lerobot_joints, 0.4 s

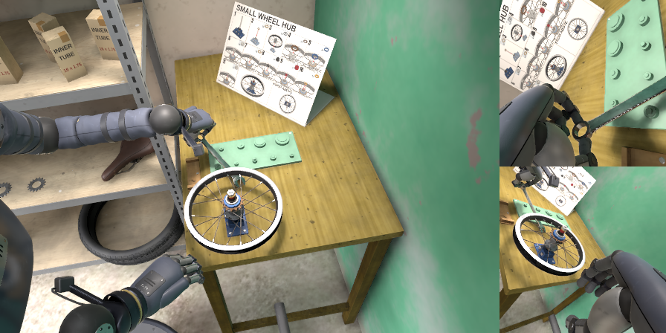R joints 17 26 -59 138 8 -75 28, 342 31 193, 18 18 -97, 69 68 26, 40, tips 15 20 124, 21 75 125, 4 74 126, -12 75 122, -27 77 109. L joints -10 42 4 110 2 -82 39, 413 506 92, -17 30 -94, -83 -56 -2, 8, tips 18 -30 106, 18 -63 108, 7 -45 62, -10 -43 56, -22 -42 51. Torso joints 777. Base. Camera 475 -289 897, 6 63 -77, 98 -17 -6
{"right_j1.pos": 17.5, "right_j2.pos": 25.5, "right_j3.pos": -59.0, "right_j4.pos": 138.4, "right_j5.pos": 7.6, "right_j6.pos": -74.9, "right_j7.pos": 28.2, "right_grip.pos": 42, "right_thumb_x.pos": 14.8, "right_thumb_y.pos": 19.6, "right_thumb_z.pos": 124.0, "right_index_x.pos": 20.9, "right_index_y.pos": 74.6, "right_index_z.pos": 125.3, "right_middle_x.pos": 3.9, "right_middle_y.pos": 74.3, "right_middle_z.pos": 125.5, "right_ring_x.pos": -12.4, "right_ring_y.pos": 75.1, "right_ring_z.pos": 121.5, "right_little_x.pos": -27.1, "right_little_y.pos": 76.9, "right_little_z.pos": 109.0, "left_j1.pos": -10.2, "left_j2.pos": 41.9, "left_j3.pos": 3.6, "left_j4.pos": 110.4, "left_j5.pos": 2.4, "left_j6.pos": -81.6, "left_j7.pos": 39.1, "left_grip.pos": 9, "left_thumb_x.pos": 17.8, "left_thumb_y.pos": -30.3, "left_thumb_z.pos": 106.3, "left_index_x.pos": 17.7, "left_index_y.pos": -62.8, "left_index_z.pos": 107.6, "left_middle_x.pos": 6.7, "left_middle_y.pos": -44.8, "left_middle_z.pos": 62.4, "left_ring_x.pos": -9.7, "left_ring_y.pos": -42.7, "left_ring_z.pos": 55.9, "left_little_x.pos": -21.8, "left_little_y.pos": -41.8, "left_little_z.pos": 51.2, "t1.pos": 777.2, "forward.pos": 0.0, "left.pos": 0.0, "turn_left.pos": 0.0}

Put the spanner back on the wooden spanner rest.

{"right_j1.pos": 17.5, "right_j2.pos": 25.6, "right_j3.pos": -59.0, "right_j4.pos": 138.4, "right_j5.pos": 7.5, "right_j6.pos": -74.8, "right_j7.pos": 28.2, "right_grip.pos": 42, "right_thumb_x.pos": 14.9, "right_thumb_y.pos": 18.7, "right_thumb_z.pos": 124.3, "right_index_x.pos": 20.9, "right_index_y.pos": 74.8, "right_index_z.pos": 125.2, "right_middle_x.pos": 4.0, "right_middle_y.pos": 74.0, "right_middle_z.pos": 125.2, "right_ring_x.pos": -12.3, "right_ring_y.pos": 74.4, "right_ring_z.pos": 121.5, "right_little_x.pos": -27.1, "right_little_y.pos": 77.1, "right_little_z.pos": 109.0, "left_j1.pos": -16.5, "left_j2.pos": 44.9, "left_j3.pos": 7.3, "left_j4.pos": 112.4, "left_j5.pos": 7.3, "left_j6.pos": -74.5, "left_j7.pos": 34.9, "left_grip.pos": 0, "left_thumb_x.pos": 18.4, "left_thumb_y.pos": -41.0, "left_thumb_z.pos": 101.3, "left_index_x.pos": 19.7, "left_index_y.pos": -50.9, "left_index_z.pos": 101.6, "left_middle_x.pos": 6.7, "left_middle_y.pos": -44.8, "left_middle_z.pos": 62.3, "left_ring_x.pos": -9.7, "left_ring_y.pos": -42.9, "left_ring_z.pos": 55.7, "left_little_x.pos": -21.4, "left_little_y.pos": -41.8, "left_little_z.pos": 51.2, "t1.pos": 777.3, "forward.pos": 0.0, "left.pos": 0.0, "turn_left.pos": 0.0}
